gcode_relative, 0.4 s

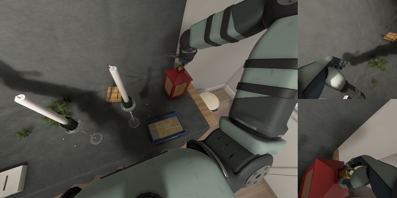R 511 -356 233, -1 0 -100, 72 -70 -1, 26, tips 13 21 104, 20 60 106, 5 59 105, -9 36 47. L 419 554 519, 0 0 -100, -98 19 0, 81, tips 13 10 103, 18 -89 104, 3 -90 105, -11 -90 102. Base. Head -20 59. Camera 119 -20 686, 48 -18 -86, -34 -94 0

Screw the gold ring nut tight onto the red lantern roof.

T1 G91 G1 X-1.1 Y-0.3 Z-0.4 A0.5 B-0.4 C47.9 S38.5
T1 M100 (thumb) 0.0 -2.2 0.0
T1 M100 (index) 0.0 1.7 0.0
T1 M100 (middle) 1.0 5.1 0.1
T1 M100 (ring) 0.0 -1.2 6.4
T2 G91 G1 X-0.8 Y-1.5 Z0.7
